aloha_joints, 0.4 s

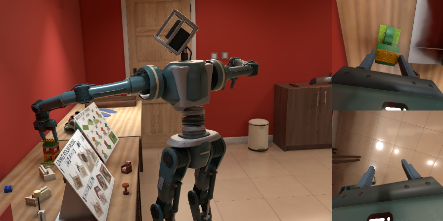R joints 53 92 -48 71 -83 75 -21, 407 -664 276, 36 0 -93, -1 -100 -1, 76. L joints 72 74 -89 45 -62 71 -80, 438 637 133, 23 -22 -95, -69 -72 0, 63. Torso joints 463. Base. Camera -1413 1051 672, 82 -53 -22, -55 -84 -4
[1.255, 1.289, -1.558, 0.782, -1.091, 1.234, -1.390, 0.57, 0.922, 1.607, -0.842, 1.238, -1.443, 1.316, -0.361, 0.69, 0.463, 0.000, 0.000, 0.000]

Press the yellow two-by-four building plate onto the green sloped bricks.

[1.207, 1.233, -1.554, 0.684, -1.045, 1.235, -1.445, 0.48, 0.926, 1.602, -0.836, 1.245, -1.457, 1.325, -0.349, 0.69, 0.462, 0.000, 0.000, -0.001]
